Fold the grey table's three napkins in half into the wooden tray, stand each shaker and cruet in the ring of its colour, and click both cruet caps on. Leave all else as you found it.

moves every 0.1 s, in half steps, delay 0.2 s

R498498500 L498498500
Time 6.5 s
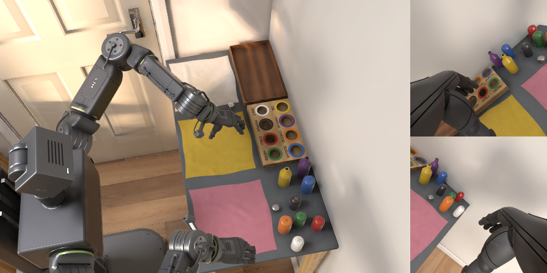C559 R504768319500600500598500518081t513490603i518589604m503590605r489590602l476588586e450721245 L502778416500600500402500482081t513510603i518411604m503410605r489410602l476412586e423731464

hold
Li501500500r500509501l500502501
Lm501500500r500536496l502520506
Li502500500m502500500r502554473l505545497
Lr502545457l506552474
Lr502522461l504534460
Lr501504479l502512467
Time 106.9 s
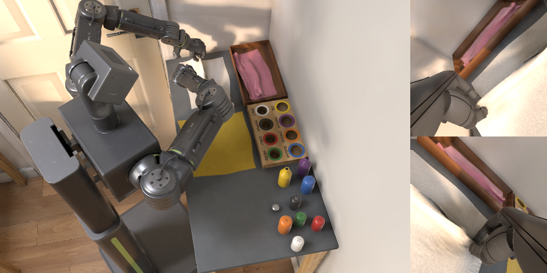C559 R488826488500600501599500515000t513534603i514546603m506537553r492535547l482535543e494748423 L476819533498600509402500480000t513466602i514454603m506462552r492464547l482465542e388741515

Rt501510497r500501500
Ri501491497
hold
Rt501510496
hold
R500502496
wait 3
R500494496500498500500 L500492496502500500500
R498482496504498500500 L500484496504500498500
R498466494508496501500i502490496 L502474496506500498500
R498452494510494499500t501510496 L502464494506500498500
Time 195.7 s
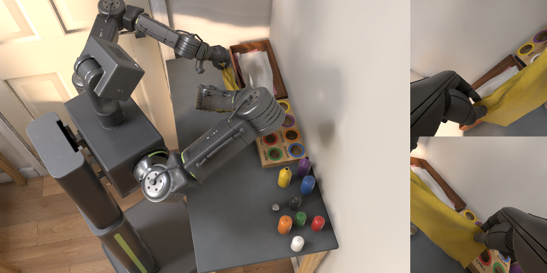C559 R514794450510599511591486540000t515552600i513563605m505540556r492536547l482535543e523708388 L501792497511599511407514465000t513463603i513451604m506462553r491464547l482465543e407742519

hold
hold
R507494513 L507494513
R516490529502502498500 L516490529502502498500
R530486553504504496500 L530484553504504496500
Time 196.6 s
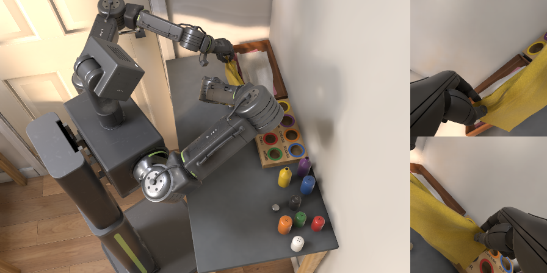C559 R519792459512598512591484538000t515552600i513563605m505540556r492536547l482535543e523709390 L505790506513598513407516467000t513463603i513451604m506462553r491464547l482465543e407742519

R552488580509506493500e487526541 L558486583507506492500
R554492580509506491500e491538541 L560492581509508491500
R554496580509506491500e499558540 L562496581509508491500
R556500583509506489500e495562544 L567498586509506489500
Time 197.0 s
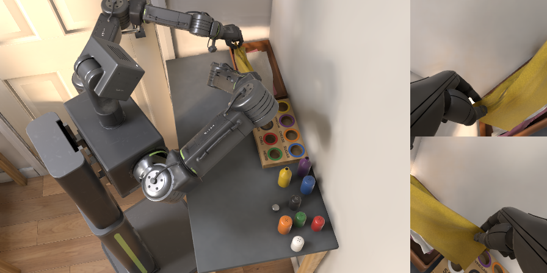C559 R527790473516597515592479534000t515552600i513563605m505540556r492536547l482535543e520711396 L515787520516597515406520471000t513463603i513451604m506462553r491464547l482465543e410741518

R556504583511506487500 L569502588509506487500
R556510579511506485500e486572547 L574504584509506485500
R554514573511506485500e491584539 L572508576511506485500
R556522553509506487500e498590530 L570514560509504487500
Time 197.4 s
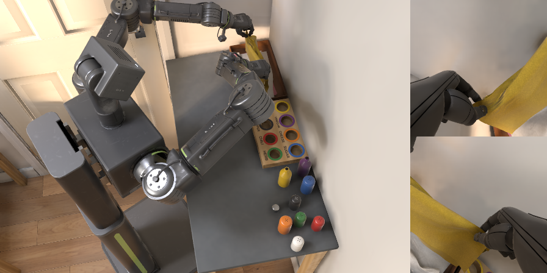C559 R536790487522596519591473530000t515552600i513563605m505540556r492536547l482535543e519719403 L526787534522596519406526476000t513463603i513451604m506462553r491464547l482465543e418742517

R555534534507504489500e501586518 L563522539509504489500
R547542518e503582510 L551528520
R534544507e504570504 L536532507
R520534502e502548498 L520524502
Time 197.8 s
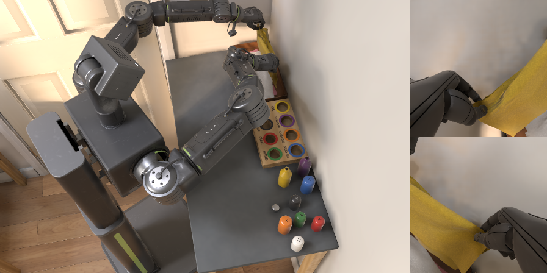C559 R545794496529593522590466527000t515552600i513563605m505540556r492536547l482535543e518732408 L537790544529593522408533480000t513463603i513451604m506462553r491464547l482465543e429745513

Re500528500
hold
hold
hold
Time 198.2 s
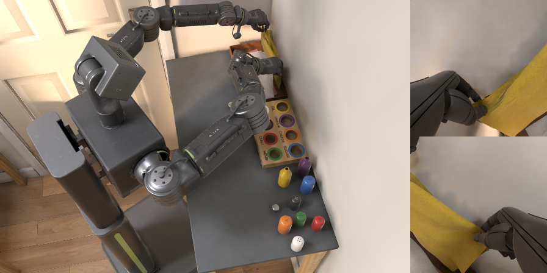C559 R549799497530593522590464526000t515552600i513563605m505540556r492536547l482535543e519740409 L541793545530593523408535481000t513463603i513451604m506462553r491464547l482465543e435748510

hold
hold
hold
R498496496 L497498492
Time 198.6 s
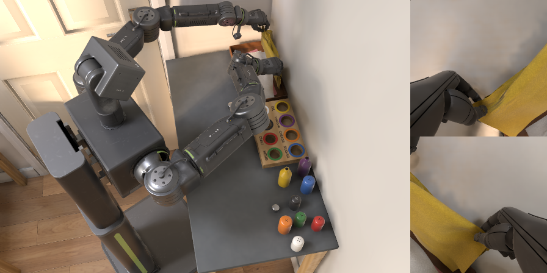C559 R549799497530593523590464526000t515552600i513563605m505540556r492536547l482535543e519741409 L541794545530593523408535481000t513463603i513451604m506462553r491464547l482465543e435748510

hold
hold
hold
hold
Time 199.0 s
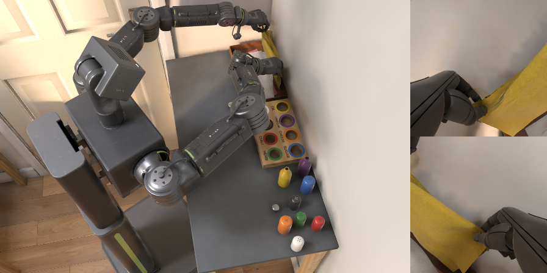C559 R549799497530593523590464526000t515552600i513563605m505540556r492536547l482535543e519741408 L541794545530592523408535481000t513463603i513451604m506462553r491464547l482465543e435748510

hold
R500504496 L502504496
R500508496 L506512498
R500516498502502500500 L510522499
R500522498e496528504 L510530499
R498530498e498544500 L506532496
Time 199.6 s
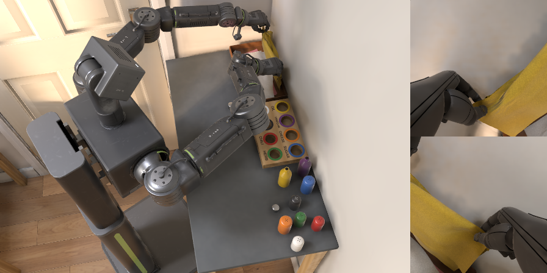C559 R549800497530593523590464526000t515552600i513563605m505540556r492536547l482535543e519741408 L541795545530593523408535481000t513463603i513451604m506462553r491464547l482465543e436749510

R496534498e498550496 L500530496
R492536495e496546500 L492526495
R488534495e494542502 L487524493500500498500
R482530495502500496500e494538500 L481524492500500496500
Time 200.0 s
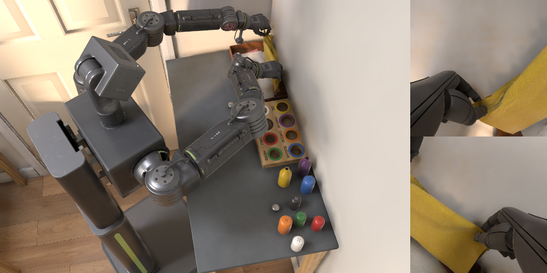C559 R549805497530593523590464525000t515552600i513563605m505540556r492536547l482535543e519746408 L543800546530593523408535481000t513463603i513451604m506462553r491464547l482465543e438752508

R479526492502500494500e494536502 L475524492500500494500
R475522492502500494500e494532502 L467524491500500494500
R471520492502500494500e494530500 L463524487500500494500
R469518491500500494500e494530498 L461524487500500494500
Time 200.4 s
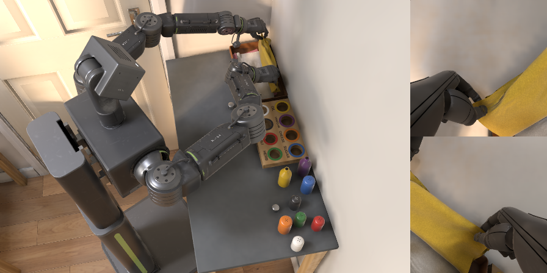C559 R546810496532592523589462525000t515552600i513563605m505540556r492536547l482535543e518752408 L540804545532592523409537481000t513463603i513451604m506462553r491464547l482465543e436753509

R467516491500500494500e492532501 L461524487500500494500
R469516491500500494500e492528499 L461522489502500494500
R471516492m500499499e492526499 L463522489
R471514492502500496500e492528499 L463520489500500496500
